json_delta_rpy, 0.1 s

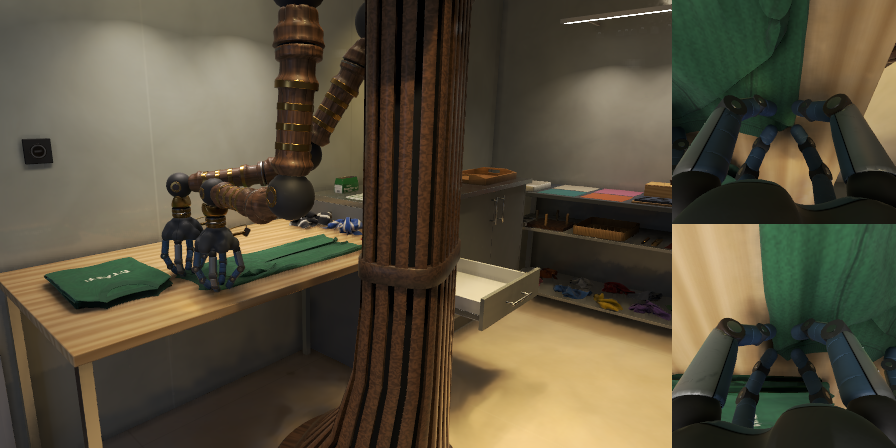R 652 11 820, 0 0 -100, -43 90 0, 38, tips 0 -29 179, 28 0 178, 0 29 179, -28 0 179. L 465 74 819, 0 0 -100, -91 -42 0, 38, tips 0 29 179, 27 0 178, 0 -29 179, -29 0 179. Base. Camera -429 1182 1319, 40 -89 -22, -91 -41 0

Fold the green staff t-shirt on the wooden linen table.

{"right": {"grip": 0.19}, "left": {"grip": 0.20}}
